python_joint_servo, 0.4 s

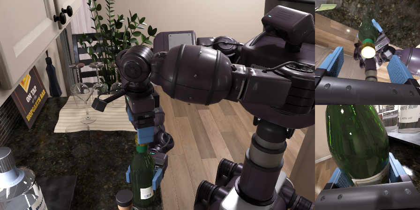R joints 69 65 -97 116 -43 -58 -52, 629 -187 121, 94 34 0, 34 -94 -2, 73. L joints 111 6 -73 44 -80 97 -151, 625 -190 310, 0 1 -100, -53 -85 -1, 94. Torso joints 266. Camera 1017 197 710, -65 -55 -52, -65 76 0
right.servo_j([1.212, 1.128, -1.685, 2.019, -0.755, -1.013, -0.905])
right.gripper.move(0.073)
left.servo_j([1.940, 0.099, -1.266, 0.761, -1.394, 1.691, -2.631])
left.gripper.move(0.094)
torso.move(0.266)

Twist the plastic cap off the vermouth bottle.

right.servo_j([1.213, 1.128, -1.685, 2.021, -0.754, -1.014, -0.907])
right.gripper.move(0.063)
left.servo_j([1.890, 0.094, -1.289, 0.799, -1.416, 1.644, -2.609])
left.gripper.move(0.057)
